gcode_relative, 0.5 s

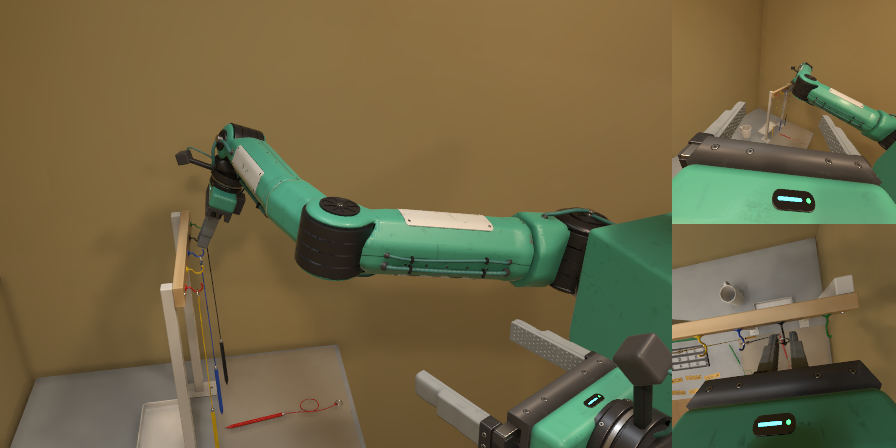R 599 -686 1305, 41 -7 -91, -18 -98 0, 16. L 467 63 1541, 28 -96 -7, -96 -28 -1, 110. Camera 731 417 1895, -31 -83 -46, -94 35 0

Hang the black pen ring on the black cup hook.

T1 G91 G1 X4.0 Y-0.5 Z-8.1 A-3.9 B-19.6 C0.6 S9.6
T2 G91 G1 X-0.1 Y0.4 Z0.0
